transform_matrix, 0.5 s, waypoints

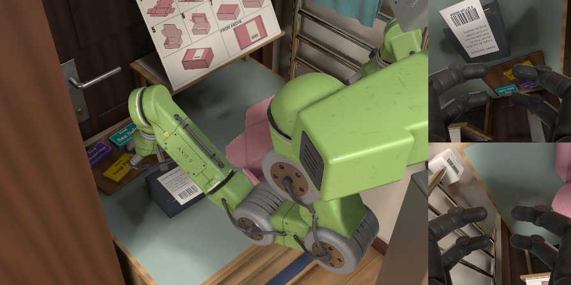R 487 -189 206, 35 0 -94, 0 100 0, 24, tips 18 -20 131, 18 20 131, -18 20 130, -18 -20 130. L 448 401 206, 34 0 -94, 0 100 0, 24, tips 18 20 131, 18 -20 131, -18 -20 131, -18 20 130. Base. Camera -452 505 1140, 68 -19 -71, -31 -95 -4
right matrix: -0.938 -0.005 0.345 0.487 -0.006 1.000 -0.001 -0.189 -0.345 -0.003 -0.938 0.206; gripper: 0.024; thumb: 0.018 -0.020 0.131; index: 0.018 0.020 0.131; middle: -0.018 0.020 0.130; ring: -0.018 -0.020 0.130
left matrix: -0.940 -0.001 0.341 0.448 -0.002 1.000 -0.002 0.401 -0.341 -0.003 -0.940 0.206; gripper: 0.024; thumb: 0.018 0.020 0.131; index: 0.018 -0.020 0.131; middle: -0.018 -0.020 0.131; ring: -0.018 0.020 0.130
base: 0.000 0.000 0.000

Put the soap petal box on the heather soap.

right matrix: -0.939 -0.005 0.345 0.489 -0.005 1.000 0.000 -0.189 -0.345 -0.002 -0.939 0.206; gripper: 0.023; ring: -0.018 -0.019 0.130
left matrix: -0.940 -0.001 0.341 0.449 -0.002 1.000 0.000 0.401 -0.341 -0.001 -0.940 0.205; index: 0.018 -0.020 0.130; middle: -0.018 -0.019 0.130
base: 0.059 0.096 -0.218
